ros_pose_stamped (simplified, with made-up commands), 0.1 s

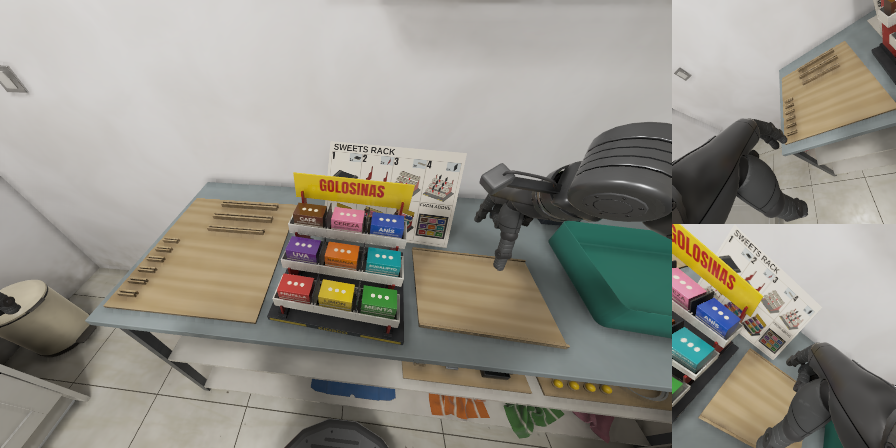R 415 -237 292, 0 0 -100, 100 -5 0, 71, tips 15 -13 123, 15 103 125, 7 44 74, -10 40 66, -21 39 60. L 167 480 291, 0 0 -100, -96 -29 0, 80, tips 15 1 125, 24 -94 125, 6 -94 125, -10 -40 66, -22 -39 60. Base. Camera 85 8 612, 73 7 -68, 9 -100 0
right_pose: {position: {x: 0.4154, y: -0.2374, z: 0.2924}, orientation: {x: -0.723, y: -0.690, z: 0.000, w: 0.002}}
right_gripper: {position: 0.0709}
right_thumb: {thumb_x: 0.0149, thumb_y: -0.0125, thumb_z: 0.1227}
right_index: {index_x: 0.0153, index_y: 0.1031, index_z: 0.1246}
right_middle: {middle_x: 0.0065, middle_y: 0.0436, middle_z: 0.0738}
right_ring: {ring_x: -0.0098, ring_y: 0.0401, ring_z: 0.0659}
right_little: {little_x: -0.0213, little_y: 0.0392, little_z: 0.0599}
left_pose: {position: {x: 0.1667, y: 0.4799, z: 0.2915}, orientation: {x: -0.804, y: 0.595, z: 0.002, w: 0.001}}
left_gripper: {position: 0.0802}
left_thumb: {thumb_x: 0.0147, thumb_y: 0.0010, thumb_z: 0.1245}
left_index: {index_x: 0.0236, index_y: -0.0944, index_z: 0.1255}
left_middle: {middle_x: 0.0060, middle_y: -0.0940, middle_z: 0.1253}
left_ring: {ring_x: -0.0100, ring_y: -0.0401, ring_z: 0.0661}
left_little: {little_x: -0.0216, little_y: -0.0392, little_z: 0.0601}
base: {forward: 0.0000, left: 0.0000, turn_left: 0.000}

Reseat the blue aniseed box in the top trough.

finished: true
